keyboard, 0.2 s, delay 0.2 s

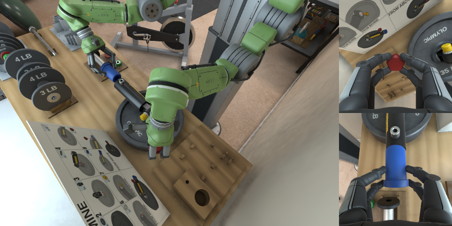R -249 554 580, 42 84 -35, -70 6 -71, 38, tips 18 -26 146, 18 28 146, -18 33 146, -18 -31 146. L -9 491 181, -9 99 -10, -16 8 98, 17, tips 19 16 145, 18 -16 145, -18 -16 145, -18 17 145. Base. Camera 653, 6 84 53, 100 -7 0

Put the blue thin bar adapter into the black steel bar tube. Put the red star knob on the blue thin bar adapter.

R> d1 f6 x15 L> x15
